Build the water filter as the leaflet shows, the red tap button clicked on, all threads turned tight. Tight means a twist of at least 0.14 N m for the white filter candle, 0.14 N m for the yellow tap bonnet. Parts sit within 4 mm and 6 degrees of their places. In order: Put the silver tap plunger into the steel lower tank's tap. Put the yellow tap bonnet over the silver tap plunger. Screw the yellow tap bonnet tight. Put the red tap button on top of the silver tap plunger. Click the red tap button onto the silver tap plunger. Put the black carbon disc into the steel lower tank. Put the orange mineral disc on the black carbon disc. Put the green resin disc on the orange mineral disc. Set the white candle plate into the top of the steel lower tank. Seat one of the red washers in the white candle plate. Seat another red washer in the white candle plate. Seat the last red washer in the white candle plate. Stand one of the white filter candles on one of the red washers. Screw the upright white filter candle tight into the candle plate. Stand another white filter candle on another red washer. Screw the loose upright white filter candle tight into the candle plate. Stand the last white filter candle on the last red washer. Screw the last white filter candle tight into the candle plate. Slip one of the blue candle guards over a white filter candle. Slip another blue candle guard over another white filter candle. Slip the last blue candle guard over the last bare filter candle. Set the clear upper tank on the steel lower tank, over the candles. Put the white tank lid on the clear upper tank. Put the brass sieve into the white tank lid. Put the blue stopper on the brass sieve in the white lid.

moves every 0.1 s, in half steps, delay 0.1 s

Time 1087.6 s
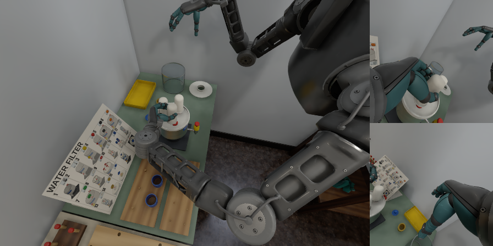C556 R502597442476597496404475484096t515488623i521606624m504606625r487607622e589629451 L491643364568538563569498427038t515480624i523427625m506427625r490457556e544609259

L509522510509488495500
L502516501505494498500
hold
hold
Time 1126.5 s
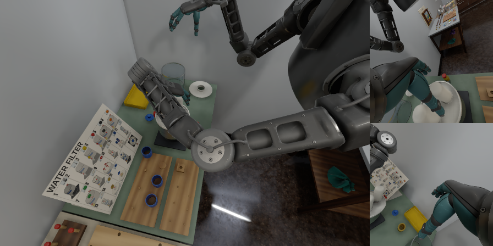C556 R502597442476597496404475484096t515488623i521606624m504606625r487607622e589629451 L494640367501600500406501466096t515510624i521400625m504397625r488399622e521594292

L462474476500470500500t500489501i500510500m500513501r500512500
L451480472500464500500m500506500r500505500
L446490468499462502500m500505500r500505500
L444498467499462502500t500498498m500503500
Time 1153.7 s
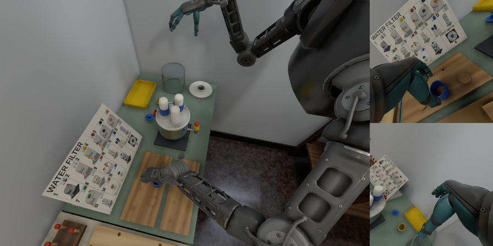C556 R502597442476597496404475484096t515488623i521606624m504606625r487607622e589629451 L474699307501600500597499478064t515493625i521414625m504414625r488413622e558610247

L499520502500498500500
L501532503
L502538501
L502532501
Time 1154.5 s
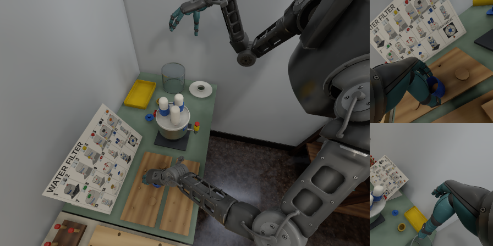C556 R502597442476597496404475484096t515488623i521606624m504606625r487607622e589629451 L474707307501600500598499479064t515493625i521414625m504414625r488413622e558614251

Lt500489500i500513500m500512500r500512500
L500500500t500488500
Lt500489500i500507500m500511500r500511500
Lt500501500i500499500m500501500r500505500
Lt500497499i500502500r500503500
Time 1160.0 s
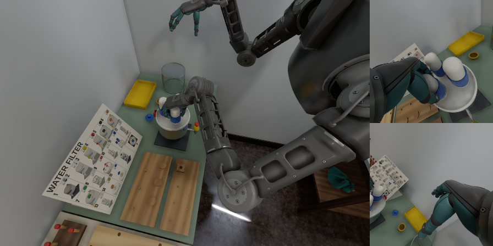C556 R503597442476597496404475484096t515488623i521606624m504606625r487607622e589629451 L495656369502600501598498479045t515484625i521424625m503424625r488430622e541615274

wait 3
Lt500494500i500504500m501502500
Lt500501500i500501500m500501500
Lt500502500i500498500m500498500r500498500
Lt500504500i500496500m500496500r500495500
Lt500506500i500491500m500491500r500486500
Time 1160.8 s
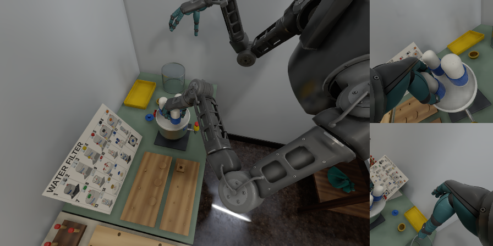C556 R502597442476597496404475484096t515488623i521606624m504606625r487607622e589629451 L494657369502600501598498479049t515487625i521423625m504423625r488429622e541616274

L500500500t500505500i500493500m500494500r500487500
Lt500502500
hold
hold
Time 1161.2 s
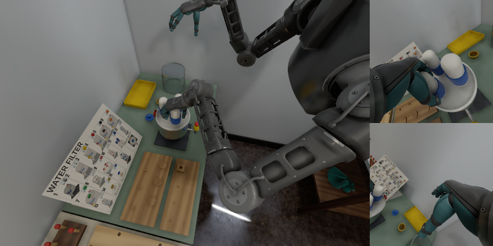C556 R502597442476597496404475484096t515488623i521606624m504606625r487607622e589629451 L495657369502600501598498479061t515492625i521416626m504416625r488416622e541616274

hold
R498516510500506500500t500511501i500489501m500488500r500488500 L500476500
R495536519499514502500 L500452500t500499500e484484498
R494562528499526502500t500513501i500487500m500488500r500489500 L498430499
R492578531500534504500t500512500i500489500m500488500r500488500 L499424497
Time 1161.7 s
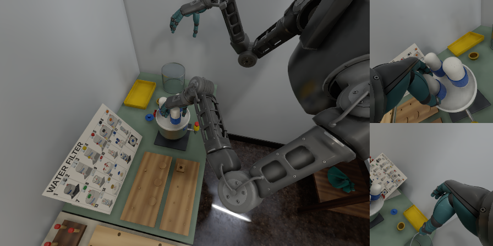C556 R502602445475597497404475491082t515498624i521595625m504595625r488596622e594632449 L495651369502600501598498479060t515491625i521416625m504416625r488415622e539613274

R493588534502536505500t500512500i500488500m500488500r500488500 L500432496
R494590532502538505500t500512500i500488500m500488500r500488500 L503452488
R493588529500538504500t500511500i500488500m500488500r500488500 L502476462500498500500
R492584525500538504500t500510500i500488500m500488500r500488500e554512478 L503496432500496500500
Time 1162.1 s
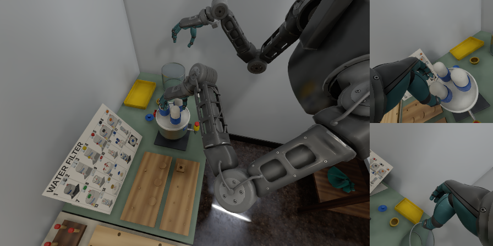C556 R500620452472596505405472516053t515512625i521580625m504581625r488581622e608637441 L495639367502600501598498479060t515491625i521416625m504416625r488415622e537611272

R495584524502538505500t500509500i500495500m500495500r500495500e548506493 L505514412500494500500
R494582526505538504500t500502500i500495500m500495500r500495500e542502497 L506524403500492500500e542476409
R493584523503538503500t500503500e529504488 L505532399499492502500e547470407
R492584520502538505500t500501500i500499500m500499500e518502492 L503534398499492502500
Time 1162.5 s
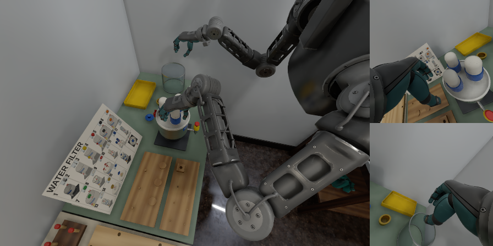C556 R499637457472595514414469540035t515521625i521570625m504571625r488572622e616638439 L496642349502600501599498483060t515491625i521416625m504416625r488415622e546606254

R495588519502538505500t500508498i500496499m500498499e511502500 L505538412500492500500
R495586519503538503500t500503499i500498499e501500496 L504536429500494500500
R493588519503538503500t500508498i500495499m500497499e491500496 L502532451
R492590514505538504500t500501500i500500501m500500501e483500500 L502526468499498502500
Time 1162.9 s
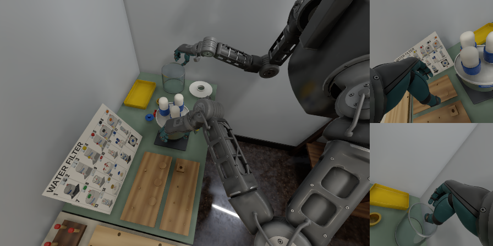C556 R498653461474594522427466559027t515526623i521567625m504569625r488570622e617638439 L496648333501600501599499488060t515491625i521416625m504416625r488415622e553601243

R495588513506534502500t500506499i500497500m500499500e478500500 L501516487
R498578510504530501500t500496502i500504501m500501501e477500489
R499560504501522503500e479500494
R498544499501516503500t500495501m500501500e482498508 L500500500
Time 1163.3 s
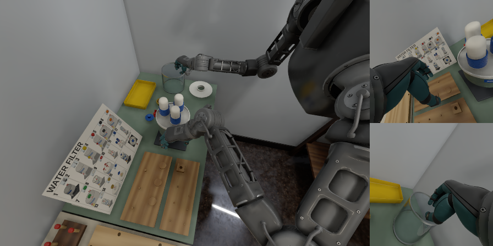C556 R497670465478593531444462573023t515529623i521566625m504568625r488570622e613638438 L497652329500600501599500489060t515491625i521416625m504416625r488415622e555600240

R501524503i500501500e489496513
hold
R500500500
hold
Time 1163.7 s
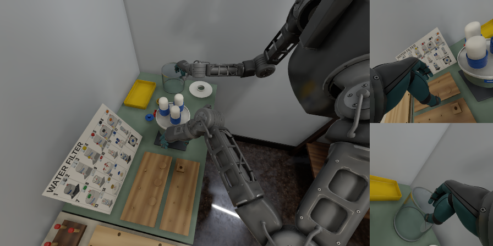C556 R497676465479592533450461577030t515525624i521569626m504569625r488570622e611638439 L497652329500600501599500489060t515491625i521416625m504416625r488415622e555600240

hold
hold
R496508499498500499500
R492518499
R494528500
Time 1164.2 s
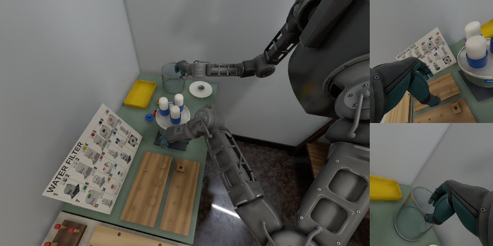C556 R496677465480592532449462577030t515525624i521569626m504569625r488570622e610638439 L497652329500600501599500489060t515491625i521416625m504416625r488415622e555600240

R496534499
R501536498
R501534498
R500526500
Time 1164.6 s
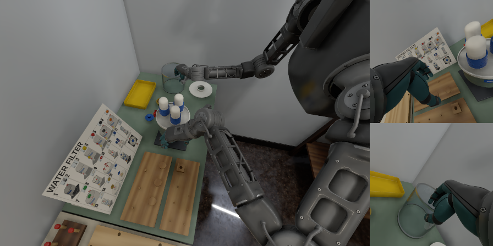C556 R496684464480592532449462577030t515525624i521569626m504569625r488570622e609638438 L497652329500600501599500489060t515491625i521416625m504416625r488415622e555600240

R500518500
hold
hold
hold
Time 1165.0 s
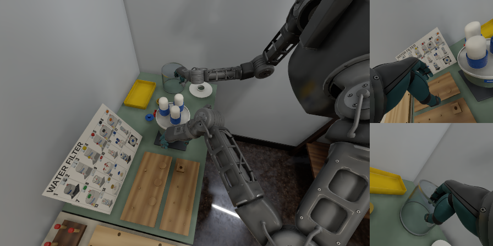C556 R496687464480592532449462577030t515525624i521569626m504569625r488570622e609638437 L497652329500600501599500489060t515491625i521416625m504416625r488415622e555600240

Rt500505500i500494500m500495500r500495500
hold
Ri500494500m500495500r500494500
Rt500504500i500494500m500495500r500494500
Ri500494500m500495500r500494500
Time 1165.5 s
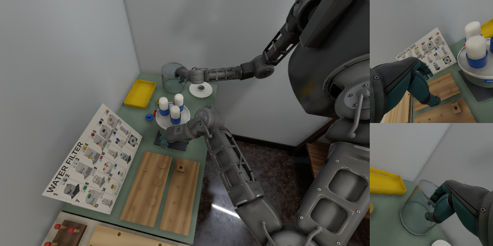C556 R496687464480592532449462577019t515529624i521563626m504564625r488564622e609638437 L497652329500600501599500489060t515491625i521416625m504416625r488415622e555600240

Rt500504500i500494500m500495500r500494500
Rt500504500i500494500m500495500r500494500
Rt500504500i500498499m500495500r500499499
Rt500504500m500495500
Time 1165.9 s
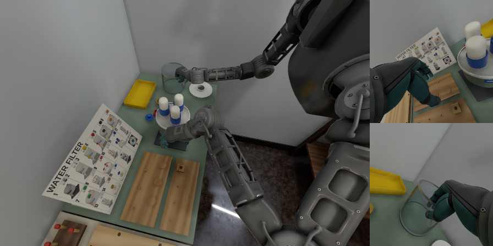C556 R496687465480592532449462577008t515534624i521556626m504558625r487557622e609638437 L497652329500600501599500489060t515491625i521416625m504416625r488415622e555600240

Rt500504500m500495500r500502500
Rt500504500m500495500
Rt500504500i500501500m500499500
Rt500501499m500499499
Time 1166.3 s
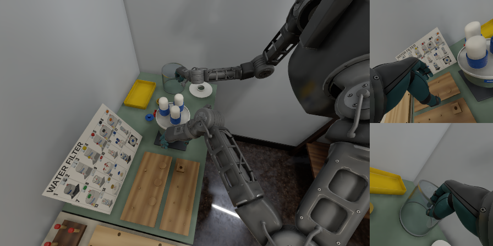C556 R496687465480592532449462577002t515538625i521557625m504553626r487559622e609638437 L497652329500600501599500489060t515491625i521416625m504416625r488415622e555600240

Rt501511496i500495498m500496497r500498499
Rt502520491i499488496m501492496r500497499
Rt503526488i499485494m501490495r500496499
hold
R500490500t502524489m500490495r501497499
R500476500r501496499
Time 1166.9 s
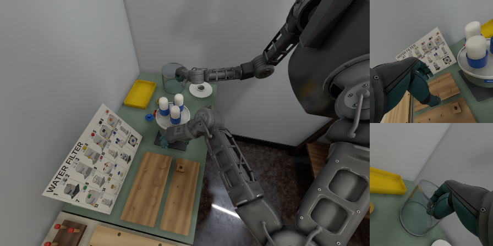C556 R496687464480593532449462577000t516541623i521555625m505553625r487557621e609638437 L497652329500600501599500489060t515491625i521416625m504416625r488415622e555600240

R500454496499496502500
R501430487499490502500r500497499
R504408474502484501500e524498522
R507398460502480501500
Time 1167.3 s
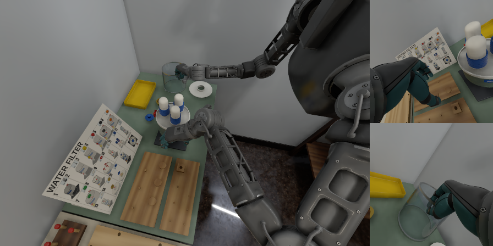C556 R496676462478593530446463575000t516541623i521555625m504552625r488556621e612638440 L497652329500600501599500489060t515491625i521416625m504416625r488415622e555600240

R509398450502476501500
R509400443502476501500
R511404440502476501500
R510404435500474500500e501496513
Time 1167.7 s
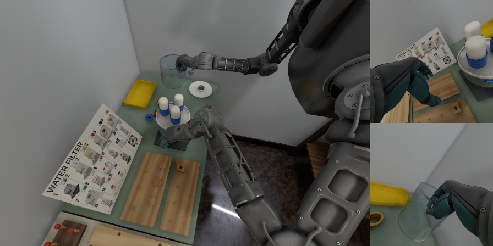C556 R498656452473593527434462565000t516541623i521555625m504552625r488556621e616637442 L497652329500600501599500489060t515491625i521416625m504416625r488415622e555600240

R511408433500474500500e494496515
R510408431502474501500
R511412429501474503500
R512412425499474502500
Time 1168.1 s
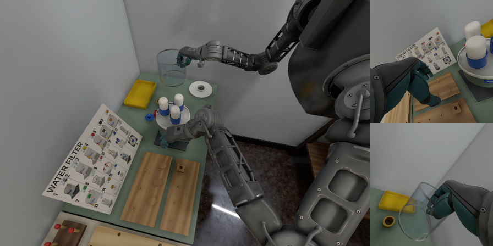C556 R500639439470593522424463554000t516541623i521555625m504552625r488556621e614637444 L497652329500600501599500489060t515491625i521416625m504416625r488415622e555600240

R512414425500474500500
R511416423502472501500e457496494
R512418421501472503500e452496492
R514420420499474502500e446496483
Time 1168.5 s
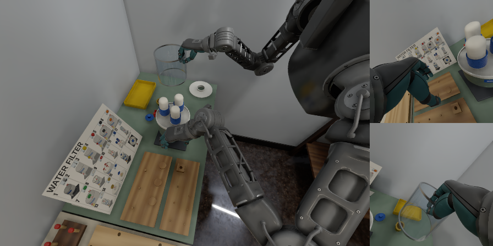C556 R502622423466593516416463538000t516541623i521555625m504552625r488556621e607637442 L497652329500600501599500489060t515491625i521416625m504416625r488415622e555600240

R513424417500474500500e438492478
R513426413500474500500e425482494
R513432411499474502500e417470510
R515438407499474502500e414466507
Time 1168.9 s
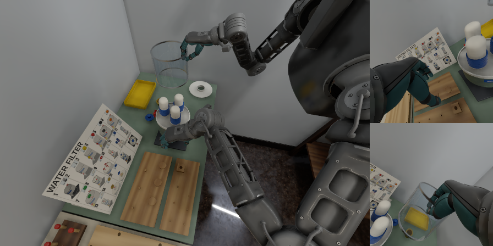C556 R505606406464593509410463522000t516541623i521555625m504552625r488556621e594635439 L497652329500600501599500489060t515491625i521416625m504416625r488415622e555600240

R514450404499476502500e418462502
R515470403500478500500t501523489r500497499e437472486
R513498417500480500500e473490481
R512532436500482500500e512510492
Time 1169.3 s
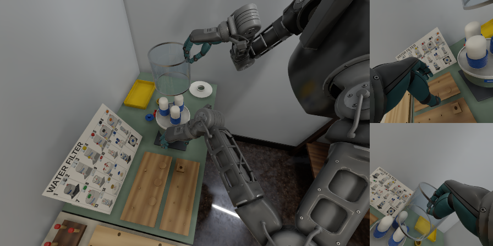C556 R509596384462593502407462505000t516541623i521555625m504552625r487555621e577627437 L497652329500600501599500489060t515491625i521416625m504416625r488415622e555600240

R506548462499486502500
R504548484499490502500
R502530494499494502500
R501514498
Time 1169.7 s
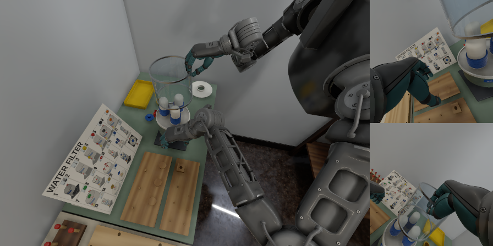C556 R510605376462593498407462496000t516541623i521555625m504552625r487555621e583630440 L497652329500600501599500489060t515491625i521416625m504416625r488415622e555600240

hold
hold
hold
R497502497502500507500
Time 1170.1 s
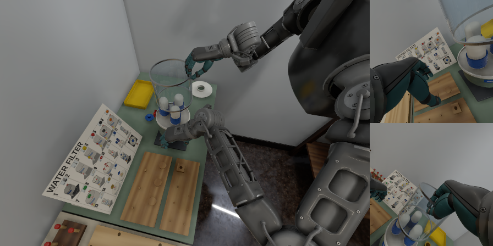C556 R510606376462593498407462496000t516541623i521555625m504552625r487555621e584630440 L497652329500600501599500489060t515491625i521416625m504416625r488415622e555600240

R495506491502500511500
R497516492503500510500
R499524497
R500538500
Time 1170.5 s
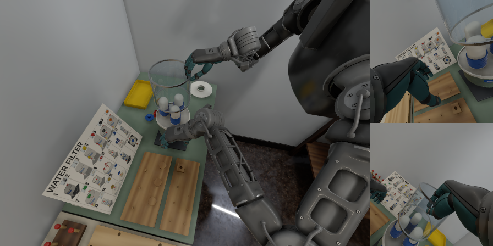C556 R509609375458591499409458495000t516541623i521555625m504552625r487555621e586631441 L497652329500600501599500489060t515491625i521416625m504416625r488415622e555600240

R500548500
R500554500
R500554500t500522490i499485494r501497499
R500556500e528502522
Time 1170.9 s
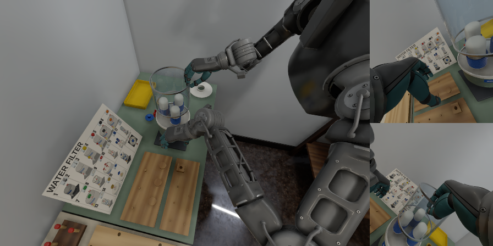C556 R510618375458591499409458495000t516541623i521555625m504552625r487555621e591632444 L497652329500600501599500489060t515491625i521416625m504416625r488415622e555600240

R500556500
R499554502
R500552500
R500538500
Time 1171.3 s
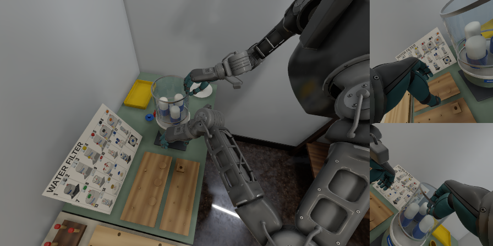C556 R509629375458591499409458495000t516541623i521555625m504552625r488555621e597633448 L497652329500600501599500489060t515491625i521416625m504416625r488415622e555600240

R500520500
hold
R500500500
hold
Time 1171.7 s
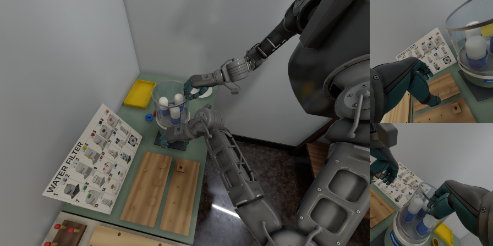C556 R510635375458591499409458495000t516541623i521555625m504552625r488555621e600633449 L497652329500600501599500489060t515491625i521416625m504416625r488415622e555600240

hold
R501502498
R503506499
R503510499
R500510500
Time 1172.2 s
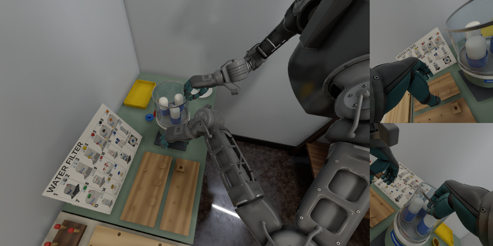C556 R510636375458591499409458495000t516541623i521555625m504552625r488555621e601633449 L497652329500600501599500489060t515491625i521416625m504416625r488415622e555600240

R498508499
R496504500
R496504500
R497506501
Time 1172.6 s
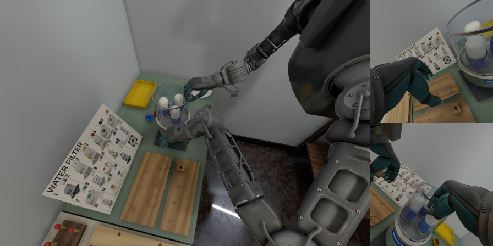C556 R510638375458591499409458495000t516541623i521555625m504552625r488555621e601634449 L497652329500600501599500489060t515491625i521416625m504416625r488415622e555600240

R504510500500500504500
R511512498501500509500
R511510500
hold
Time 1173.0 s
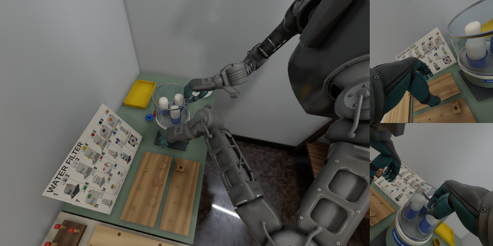C556 R511640375455589499411455495000t516541623i521555625m504552625r488555621e604634450 L497652329500600501599500489060t515491625i521416625m504416625r488415622e555600240

hold
hold
R500500500t499516493i500488495m501494497
Rt500506498i500496499m500498499r500499500
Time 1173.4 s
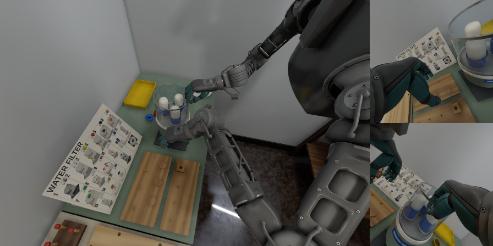C556 R511640375455589499411455495000t516541623i521555625m504552625r488555621e604634450 L497652329500600501599500489060t515491625i521416625m504416625r488415622e555600240

Rt500499500i500501500m500501500r500501500
Rt500497500i499503500m500503500r500503500
Rt500496500i500505500m500505500r500505500
Rt499487500i500512500m500515499r500512500
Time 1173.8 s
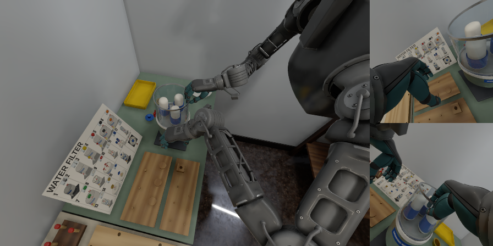C556 R511640375455589499411455495003t516538624i521558625m504555626r488557621e604634450 L497652329500600501599500489060t515491625i521416625m504416625r488415622e555600240

Ri500510500m500512500r500509500
Rt500492501i500505500
hold
hold
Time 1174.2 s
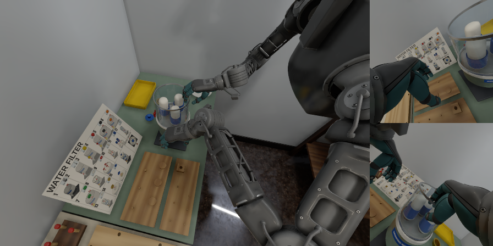C556 R511640375454589499411454495026t515526624i521567625m504567625r488567621e604634450 L497652329500600501599500489060t515491625i521416625m504416625r488415622e555600240

hold
hold
R500480500
R500460500e479496498
R498454499
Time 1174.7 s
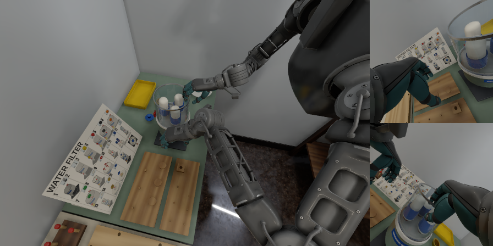C556 R511637375454589499411454495026t515526625i521567625m504567625r488567621e602633450 L497652329500600501599500489060t515491625i521416625m504416625r488415622e555600240

R498466499
R500482500
hold
R500498500
